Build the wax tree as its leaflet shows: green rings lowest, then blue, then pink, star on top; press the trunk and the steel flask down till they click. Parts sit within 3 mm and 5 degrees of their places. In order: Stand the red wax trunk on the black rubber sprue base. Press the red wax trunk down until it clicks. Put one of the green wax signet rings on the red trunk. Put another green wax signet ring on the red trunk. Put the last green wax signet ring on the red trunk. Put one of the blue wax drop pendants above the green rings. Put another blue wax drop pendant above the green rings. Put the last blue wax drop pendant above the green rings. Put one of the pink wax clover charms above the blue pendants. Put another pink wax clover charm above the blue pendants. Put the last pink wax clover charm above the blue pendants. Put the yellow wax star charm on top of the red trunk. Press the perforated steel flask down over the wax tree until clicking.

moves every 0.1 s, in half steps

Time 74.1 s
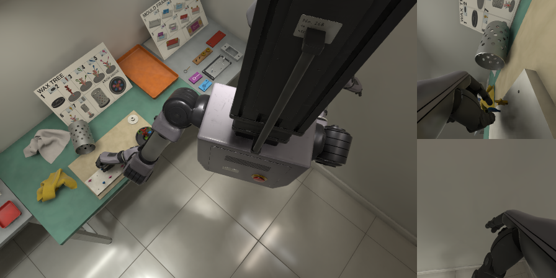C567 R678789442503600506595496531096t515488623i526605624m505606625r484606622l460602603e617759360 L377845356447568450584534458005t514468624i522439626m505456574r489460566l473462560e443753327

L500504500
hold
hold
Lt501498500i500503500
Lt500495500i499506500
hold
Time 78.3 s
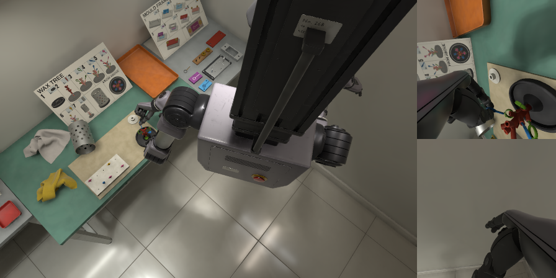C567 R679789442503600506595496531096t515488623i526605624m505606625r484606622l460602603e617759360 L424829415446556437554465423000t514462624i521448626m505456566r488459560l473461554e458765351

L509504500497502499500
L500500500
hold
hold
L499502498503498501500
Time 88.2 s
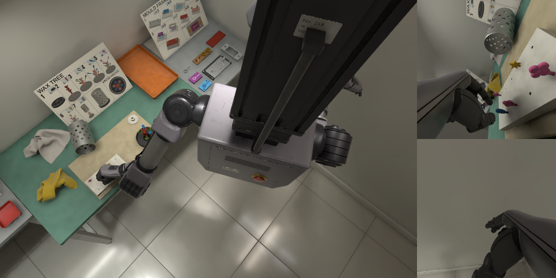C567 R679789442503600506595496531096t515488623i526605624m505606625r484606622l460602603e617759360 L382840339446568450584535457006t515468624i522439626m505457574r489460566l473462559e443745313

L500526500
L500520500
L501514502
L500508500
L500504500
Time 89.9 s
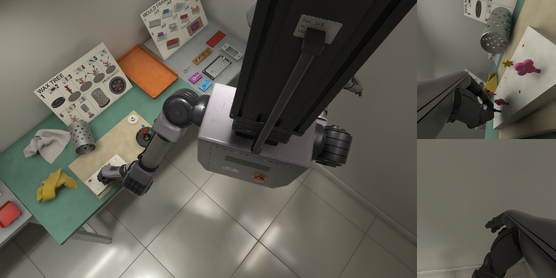C567 R679789442503600506595496531096t515488623i526605624m505606625r484606622l460602603e617759360 L382843339446568451584535457000t514462624i521448625m505456573r489460564l473462558e444748315

L500480500m500500497r500500497
L500478500m500500497r500500497l500500498
L500482500m500500497
hold
Lm500500497r500499499l500499499
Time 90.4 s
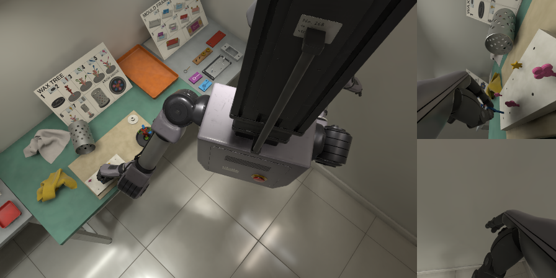C567 R678789442503600506595496531096t515488623i526605624m505606625r484606622l460602603e617759360 L382839339447569450584534457000t514462624i521448626m505456568r489460560l473462555e442744312

hold
hold
L493496508501486497500
L487492518502470492500
L484490529503464489500
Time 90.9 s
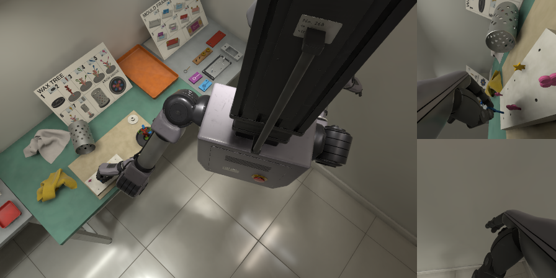C567 R679789442503600506595496531096t515488623i526605624m505606625r484606622l460602603e617759360 L381838340453570446588532466000t514462624i521448626m505456566r488459560l473461554e440744315

L487490530501462488500
L491492530499462489500
L493494533500462487500
L498496533500464487500
L503496535500464487500
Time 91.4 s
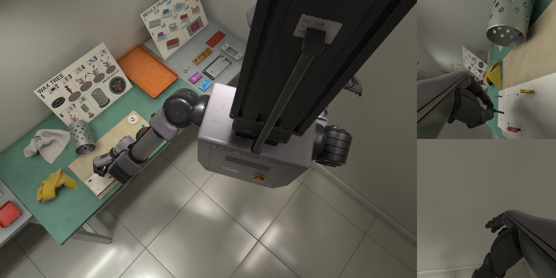C567 R678789442503600506595496531096t515488623i526605624m505606625r484606622l460602603e617759360 L379837347481574436597522497000t514462624i521448626m505456566r488459560l473461554e432744326

L511498537500464484500
L517498541499464482500
L522498540499466482500
L527498542501466481500
L531494545501466481500
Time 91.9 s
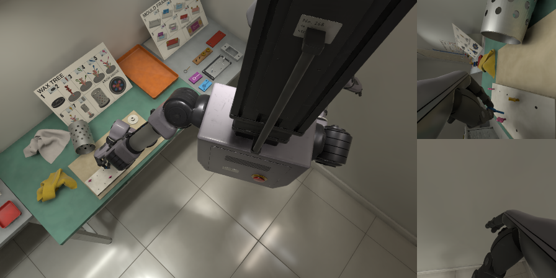C567 R679789442503600506595496531096t515488623i526605624m505606625r484606622l460602603e617759360 L386837357513575435596508527000t514462624i521448626m505456566r488459560l473461554e427745340

L536492549503466480500
L539490551503468480500
L541490551503468480500
L542488552505468479500
L544486556505468479500
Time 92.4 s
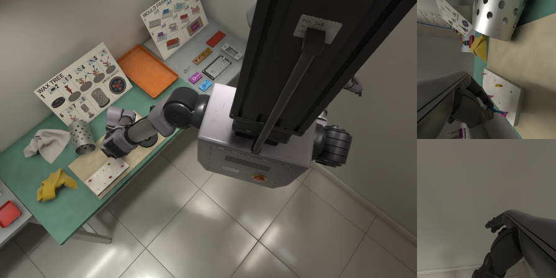C567 R679789442503600506595496531096t515488623i526605624m505606625r484606622l460602603e617759360 L397834370544572446584490554000t514462624i521448626m505456566r488459560l473461554e424743352

L544484556505468479500
L548484556505468477500
L550484555506468478500
L550486555506468478500
L549490553505468479500
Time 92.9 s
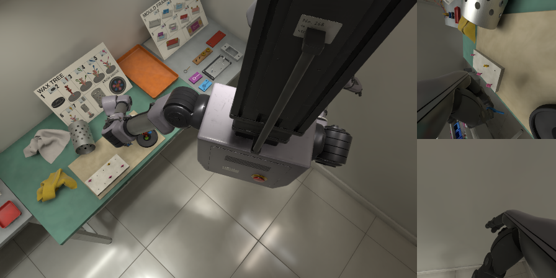C567 R678789442503600506595496531096t515488623i526605624m505606625r484606622l460602603e617759360 L411830385569564465562473574000t514462624i521448626m505456566r488459560l473461554e423741361

L547494549505470479500
L540500540506474481500
L531502528506478485500
L518502516502486492500
L506500506501494497500
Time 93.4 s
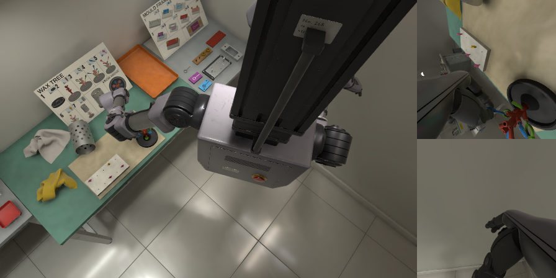C567 R678789442503600506595496531096t515488623i526605624m505606625r484606622l460602603e617759360 L421829396583554484540463584000t514462624i521448626m505456566r488459560l473461554e424742367

hold
hold
Lt503494498i500507497r500499499l500499499
hold
L499502498500502500500
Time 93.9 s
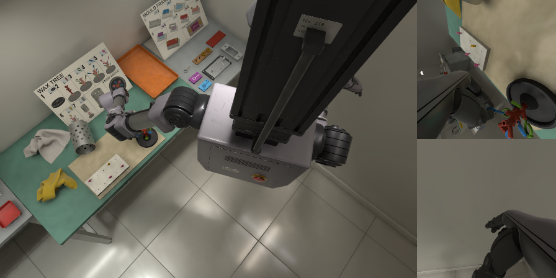C567 R679789442503600506595496531096t515488623i526605624m505606625r484606622l460602603e617759360 L421829396583554485540463584000t515462624i521448625m505456566r488458559l472461553e424742367

L498504501499504503500
L499504503498504505500
hold
L501502502499502503500
L504504503500502500500
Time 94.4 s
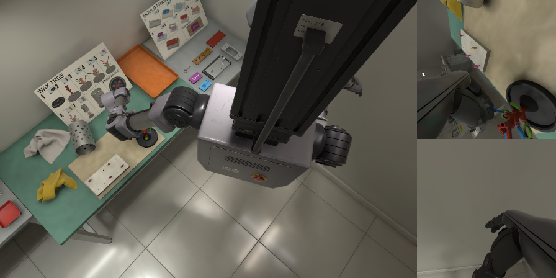C567 R679789442503600506595496531096t515488623i526605624m505606625r484606622l460602603e617759360 L420830396581556482543464583000t515462624i521448625m505456566r488458559l472460553e425743367

L506506506
L506508506
L506508506
L508508507
L507508505
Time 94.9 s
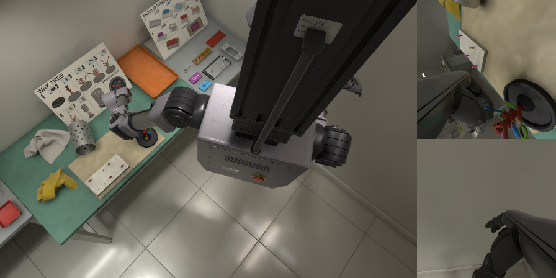C567 R678789442503600506595496531096t515488623i526605624m505606625r484606622l460602603e617759360 L421831397581555482543464583000t514461624i521448625m505456566r488458559l472460553e428745369

L505506504
hold
hold
hold
L502498499
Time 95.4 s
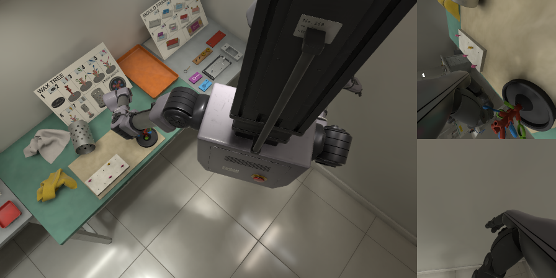C567 R678789442503600506595496531096t515488623i526605624m505606625r484606622l460602603e617759360 L422832397581555482543464583000t514461624i521447625m505456566r488458559l472460553e428746370

L500494496
L496492493
L493490490
L492490493
L493492492
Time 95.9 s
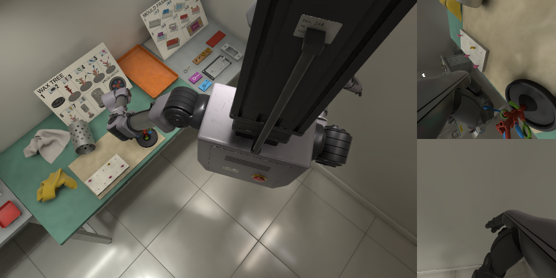C567 R678789442503600506595496531096t515488623i526605624m505606625r484606622l460602603e617759360 L421830396581556482543464583000t515461624i521448625m505456566r488458559l472460553e425743367

hold
L499498498t501495499
hold
hold
L504506503506502499500
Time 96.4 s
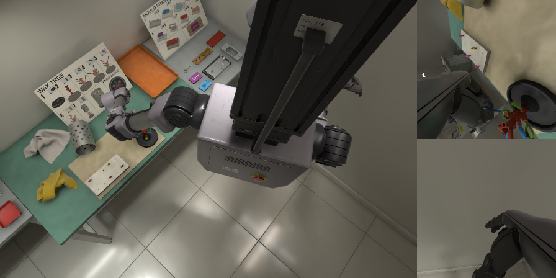C567 R679789442503600506595496531096t515488623i526605624m505606625r484606622l460602603e617759360 L420829395581555482543464583000t514462624i521448625m505456566r488458559l472460553e425743367

L508508507512502496500
L507506505510502497500
L502502504
L500500500502500499500
hold
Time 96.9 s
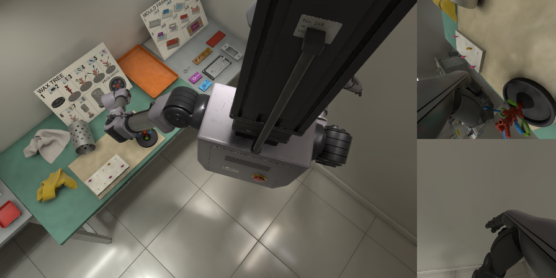C567 R679789442503600506595496531096t515488623i526605624m505606625r484606622l460602603e617759360 L421831396582555484544458580000t514462624i521448625m505456566r488458559l472460553e424742365

hold
L500502500502498499500
L501506502504498498500
L502506504
L505506504
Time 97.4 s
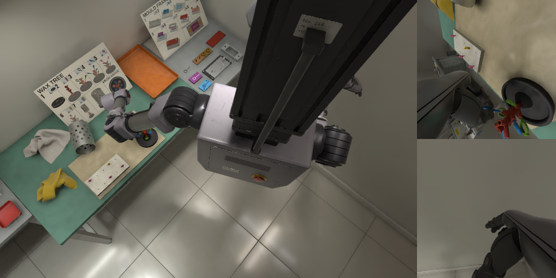C567 R678789442503600506595496531096t515488623i526605624m505606625r484606622l460602603e617759360 L422831397583554486542456579000t514462624i521448625m505456566r488458559l472460553e424742365

L506508506
L506508506
L506506506
L503506505
L502506504
